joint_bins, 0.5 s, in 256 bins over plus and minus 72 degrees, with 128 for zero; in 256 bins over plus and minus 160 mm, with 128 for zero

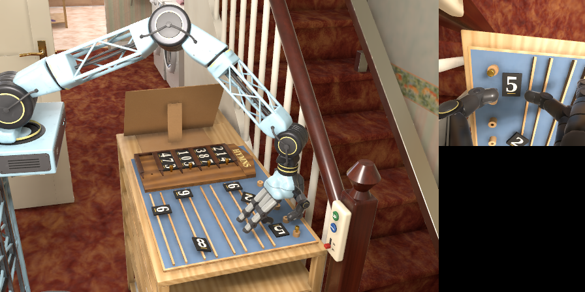R joints -1 62 -28 76 31 51 137, 827 -214 47, -4 -1 -100, -99 -15 4, 47, tips 0 -36 158, 30 124 157, 0 33 160, -30 120 161. Torso joints 638. Camera 387 -1372 936, 18 87 -46, 98 -19 3

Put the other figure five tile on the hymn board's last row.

129 130 129 128 129 126 127 78 128 128 128 128 128 128 128 128 128 128 129 126 128
